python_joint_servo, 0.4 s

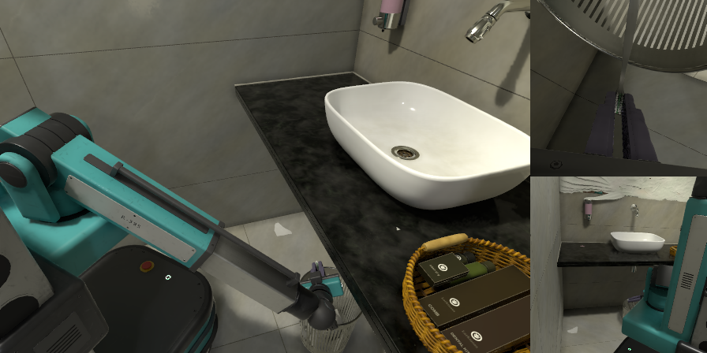R joints 73 56 209 67 -79 -143, 450 -490 319, 84 32 -43, -47 83 -31, 9. Torso joints 328. Camera -240 -676 1195, 71 39 -59, 48 -88 -1
arm.servo_j([1.278, 0.969, 0.209, 1.162, -1.377, -2.493])
arm.gripper.move(0.009)
torso.move(0.328)

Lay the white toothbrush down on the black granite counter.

arm.servo_j([1.253, 0.977, 0.187, 1.128, -1.291, -2.516])
arm.gripper.move(0.000)
